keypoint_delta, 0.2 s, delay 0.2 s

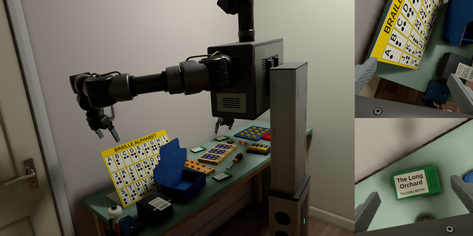R 266 672 1972, -20 89 41, 89 0 45, 110. L -356 402 1230, 23 93 30, 78 0 -62, 110. Base. Camera 751, -3 27 96, 99 10 0

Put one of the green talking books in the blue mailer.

R497557509500501500500501500 L500500500 B500500500
